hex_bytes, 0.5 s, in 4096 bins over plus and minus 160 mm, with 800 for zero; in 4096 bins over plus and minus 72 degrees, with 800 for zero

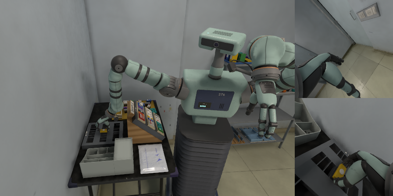R -284 720 897, 0 100 0, -99 0 -11, 39, tips 13 12 104, 17 64 105, 3 64 105. L 301 281 388, 0 100 0, 12 0 99, 81, tips 13 10 103, 18 -89 104, 3 -90 105. Base. Camera 783, 0 47 88, 100 -1 0

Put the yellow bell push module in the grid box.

7F180B846800800800B158008008008008008008008008007FA7FF800800800800000800800800800800800800800800800800800
